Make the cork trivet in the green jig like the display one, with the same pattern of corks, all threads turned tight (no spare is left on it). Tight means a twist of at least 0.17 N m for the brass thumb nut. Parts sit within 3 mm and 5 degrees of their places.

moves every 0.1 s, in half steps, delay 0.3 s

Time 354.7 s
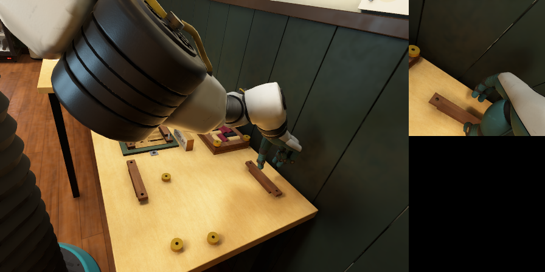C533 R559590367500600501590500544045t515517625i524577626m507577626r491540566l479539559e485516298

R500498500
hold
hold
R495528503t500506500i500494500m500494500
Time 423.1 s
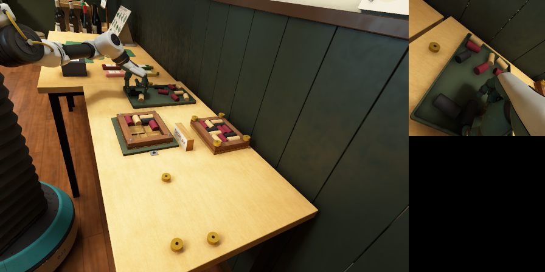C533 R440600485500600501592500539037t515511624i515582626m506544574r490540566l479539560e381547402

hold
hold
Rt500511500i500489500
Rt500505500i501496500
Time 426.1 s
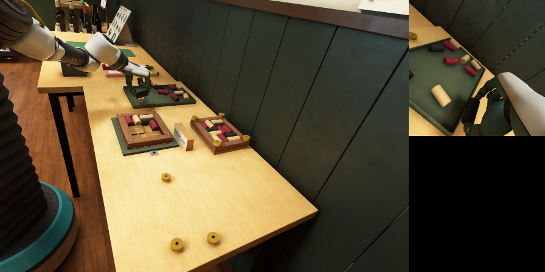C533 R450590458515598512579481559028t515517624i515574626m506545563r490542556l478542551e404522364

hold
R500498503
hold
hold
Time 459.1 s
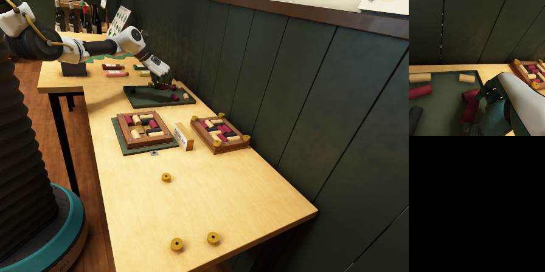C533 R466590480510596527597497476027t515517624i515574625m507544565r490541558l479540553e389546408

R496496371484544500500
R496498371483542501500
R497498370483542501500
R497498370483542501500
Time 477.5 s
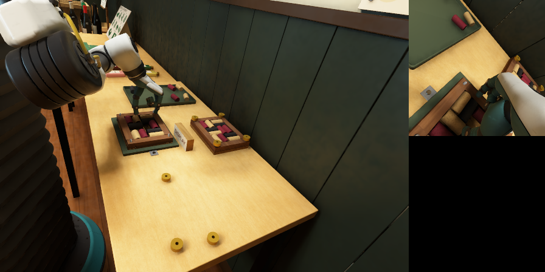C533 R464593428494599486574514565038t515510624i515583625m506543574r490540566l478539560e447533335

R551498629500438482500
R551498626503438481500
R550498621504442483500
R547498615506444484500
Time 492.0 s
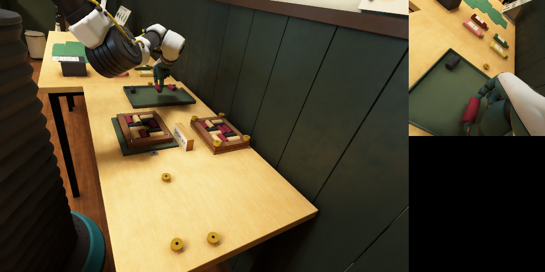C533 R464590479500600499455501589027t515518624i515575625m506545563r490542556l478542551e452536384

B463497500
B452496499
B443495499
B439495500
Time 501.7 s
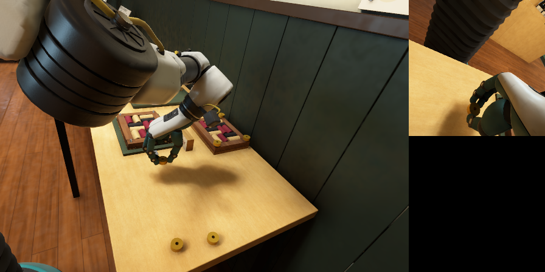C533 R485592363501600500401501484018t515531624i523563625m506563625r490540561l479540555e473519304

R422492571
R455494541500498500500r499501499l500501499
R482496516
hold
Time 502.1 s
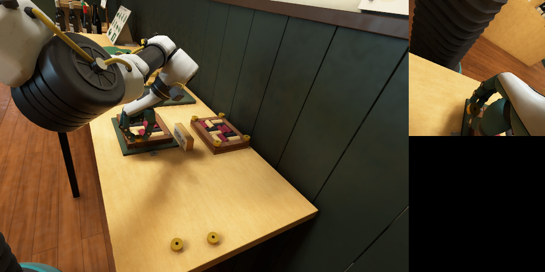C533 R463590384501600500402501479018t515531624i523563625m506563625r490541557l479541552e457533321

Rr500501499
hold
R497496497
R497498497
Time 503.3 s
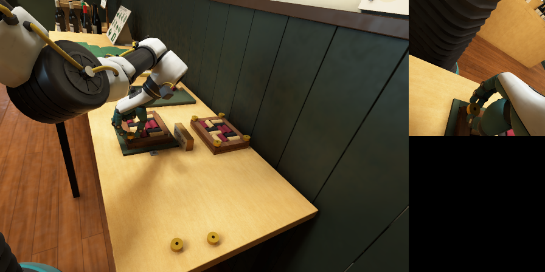C533 R459594387499600499402499478018t515531624i523563625m506563625r490542556l478542551e453534325

R497502497
R498500499500506500500t500510497r500501499
R498500499500538500500
R498498499500574500500
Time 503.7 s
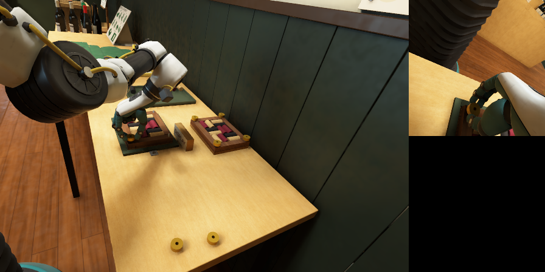C533 R459596387499600499402499478018t515531624i523563625m506563625r490542556l478542551e452535325

R500498497501598498500
R498498499503602500500
R498498499502604501500
R498500499500602500500
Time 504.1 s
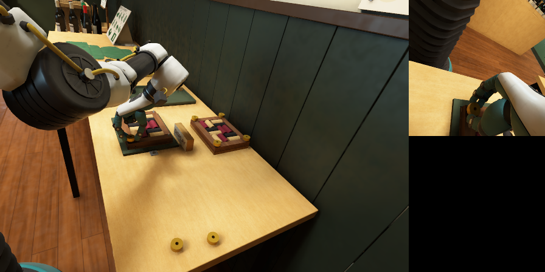C533 R459596387499600499400499502018t515531624i523563625m506563625r490543556l478542551e456534318

R498500499500598500500
R497498500501592498500
R497498500503568500500
R497498500503534500500
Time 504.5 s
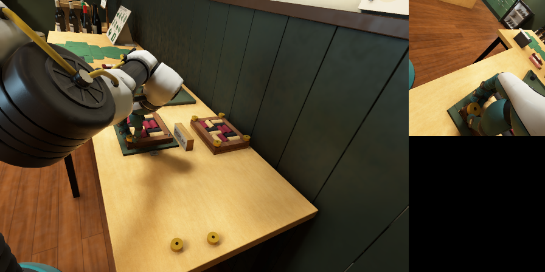C533 R459596387499600499430500571018t514531624i523563625m506564625r490543556l478542551e464529294

hold
hold
Rt502509498
Rt501504499i500498499m500498499
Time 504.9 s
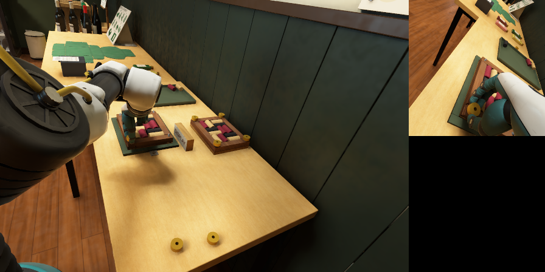C533 R459596387498600501462498592018t514531624i523563625m506564625r490543556l478542551e462530287

Rt500499500i500501500m500501500
Rt500498500i500503500m500502500
Rt500496500i500504500m500504500
Rt500488500i500513500m500512500r500498502l500499502
Rt501489500i500511500r500499503l501497503
Rm500507500r500498507l501498505
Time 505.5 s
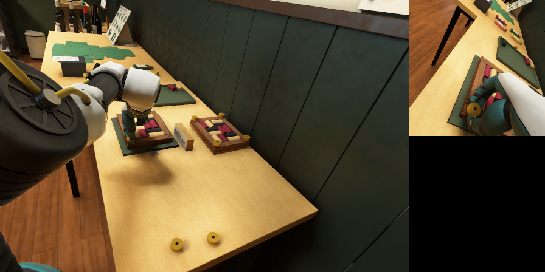C533 R459596387499600501462498592023t514528624i524566625m506566625r490543556l478542551e462530287

Ri500502500l500500504
Rl500500503
Rr500500502
R499496502498480499500r500500502l501499502
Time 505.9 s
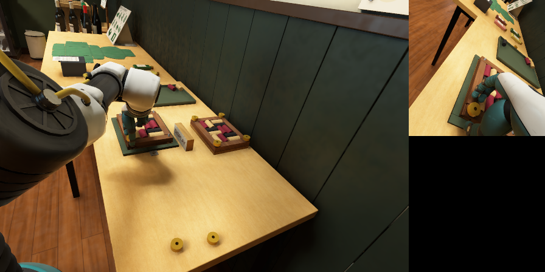C533 R459596387499600501462498592044t515518624i524577625m506576625r490541561l479539555e462530287

R499496502497446497500r500500502
R499496504495420496500r500500502l500500502
R497496503494406495500r500500502
R496496502495400493500
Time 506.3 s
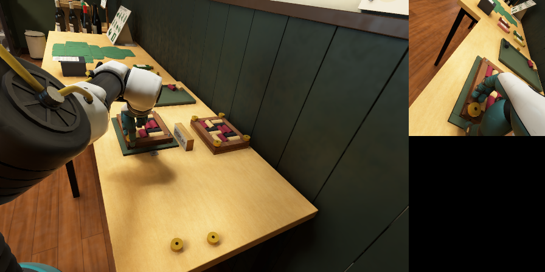C533 R459596386499600500454499589044t515517624i524577625m506576625r490540564l479539558e462530288

R496494502497398495500
R494494500498396493500
R496494499498398493500
R508494491498410493500
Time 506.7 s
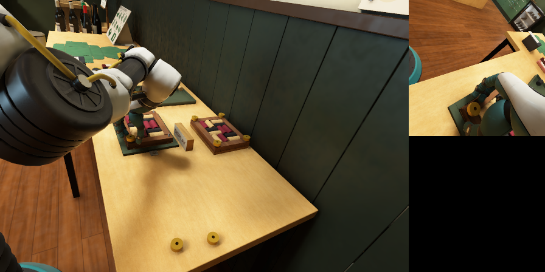C533 R459596387504600498410504544044t515517624i524577625m506576625r490540566l478539560e462531302

R539492470498448496500
R551494467
R526496501
R495498546
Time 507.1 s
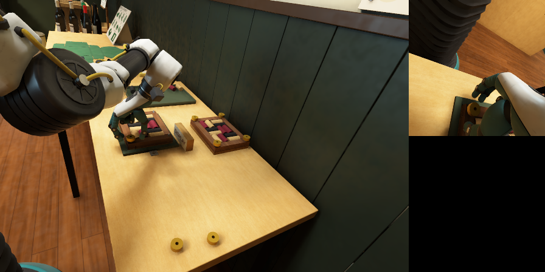C533 R462595385508600502402508479044t515517624i524577625m506576625r490540566l478539560e454535319

R485496577m500493500
R483496564m498489499
R464500509i498493500m499490499
R464504449i498490499m500499499
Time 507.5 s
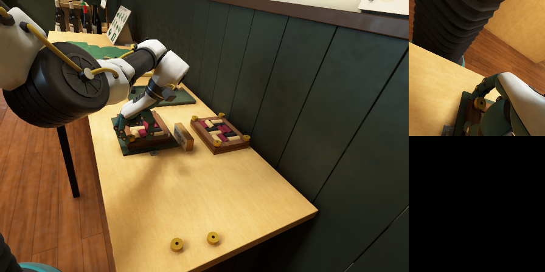C533 R464595389507600501403508478051t515517624i526583626m507582626r490540566l478539560e452534327

R509500424m500502500
R551490446i500499500
R537492500i500501500
R499498548500500500500
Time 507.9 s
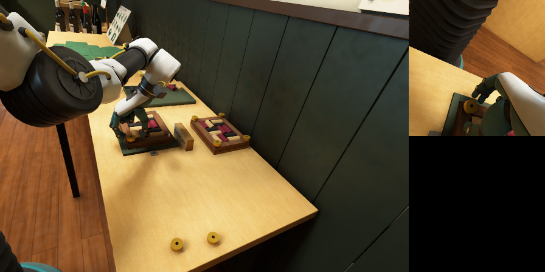C533 R461596385509600502403509478043t515517624i523575625m506575625r490540566l478539560e453536319

R481498578i500501500
R479496574
R467500517m498490499
R462504455i498491500m500498500
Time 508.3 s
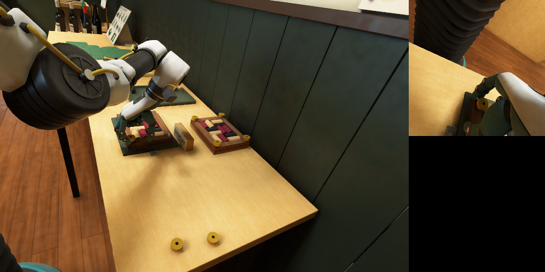C533 R464595388508600501403508478050t515517624i525580625m507584626r490540566l478539560e452535326

R505500426
R549490442i500499500
R542490493i500501500m500501500
R502496544
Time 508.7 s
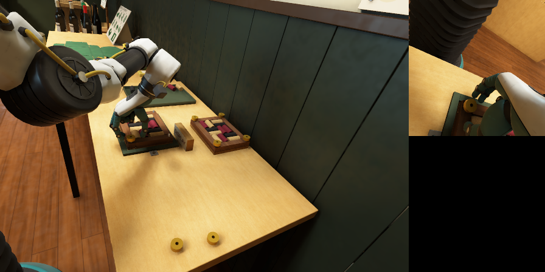C533 R459596388509600502403509478043t515517624i524576625m506575625r490540566l478539560e450536324

R483498577
R480496580m498495499
R468500523m498490499
R460502461i498490500m499497500
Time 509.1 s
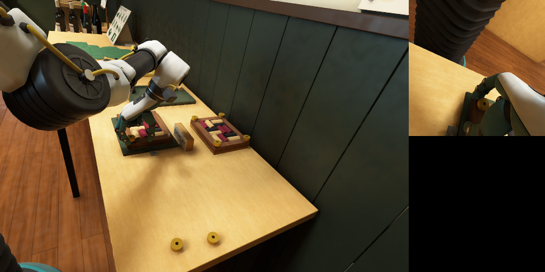C533 R464595388508600501403508478050t515517624i525580626m508585626r490540566l478539560e452535326

R499500426
R549490439i500499500m500501500
R544490488
R503496539
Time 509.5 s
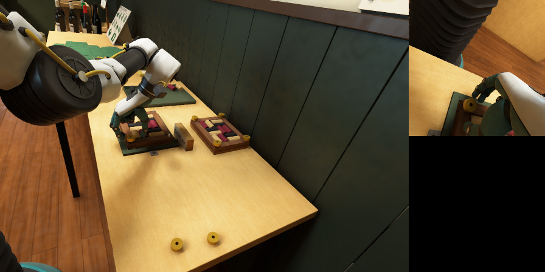C533 R460596386509600502403509478043t515517624i523576626m506576625r490540566l478539560e452536320

R481498575i500501500
R480496583m498495500
R470500530m498489499
R457502467i498490499m500496499
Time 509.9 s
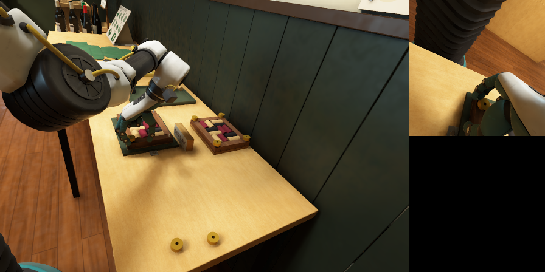C533 R464595387508600502403508478049t515517624i524578626m508585626r490540566l478539560e452535325

R494500427m500500499
R547492435i500499500m500502500
R548492483
R506496536
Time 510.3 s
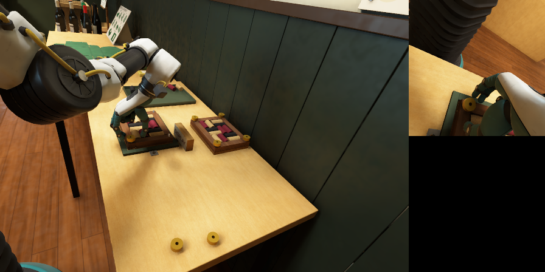C533 R460596386509600502403509478043t515517624i524575625m506575625r490540566l478539560e452537321

R481496573
R479494584m498496500
R472498537m497489499
R458502472i497491499m499496499
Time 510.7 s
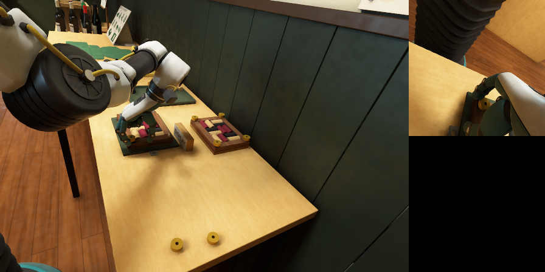C533 R465596385508600501403508478047t515517624i524576625m509584626r490540566l478539560e455534321

R490502429i499495500
R542492431i500499500m500501500
R549490479
R511496530i500501500
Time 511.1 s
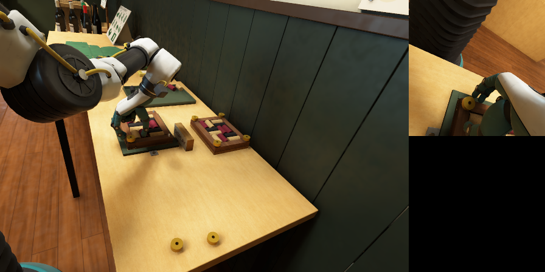C533 R459596389509600501403509478043t515517624i523576625m506575625r490540566l478539560e450536326

R483498570i500501500
R479496587m498497500
R472498542m497489499
R456502478i498490499
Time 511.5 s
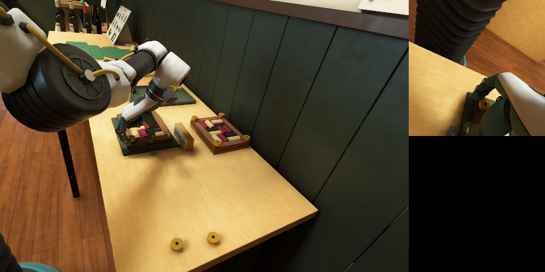C533 R465596387508600502403508478049t515517624i524576626m509585626r490540566l478539560e453535324

R483502431m500499500
R539494428i500499500m501501500
R552490473
R515494526
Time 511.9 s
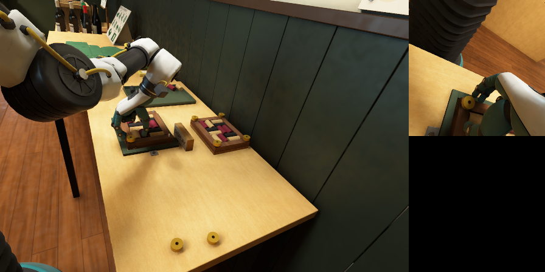C533 R459597387509600501403509478043t515517624i524576625m506575625r490540566l478539560e451537321

R485496568
R482496587
R475498555m497490498
R459500502m498494499
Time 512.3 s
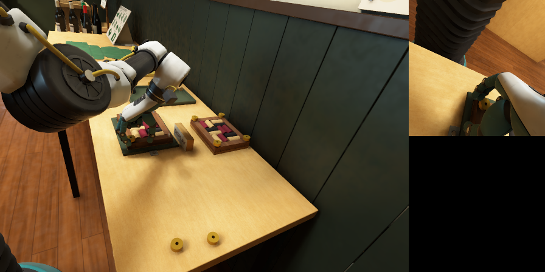C533 R465596384508600501403508478047t515517624i524576625m510582626r490540566l478539560e455534320

R463504461i499494500m499499500
R485498456i500499500
R502494473
Ri500501500
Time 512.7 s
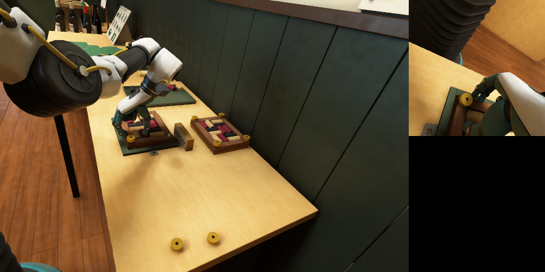C533 R459597391509600502403509478043t515517624i524576625m506575625r490540566l478539560e449537325

hold
R497498500
hold
hold
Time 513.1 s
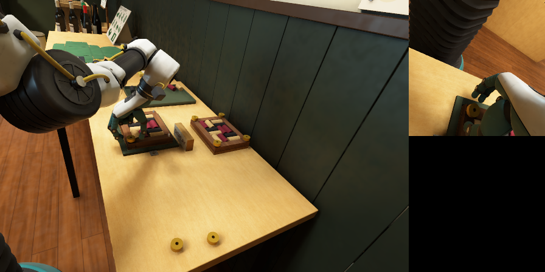C533 R459596387509600502403509478044t515517624i524576625m506576625r490540566l478539560e451537322

hold
R500498500
R505498497
R529496478
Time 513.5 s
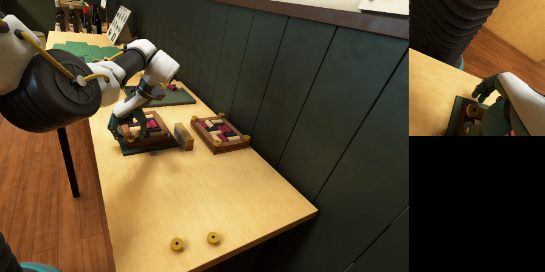C533 R459596387509600502403509478044t515517624i524576625m506576625r490540566l478539560e451537322

R552494463
R535494490
R502496535
R484496572m500495499
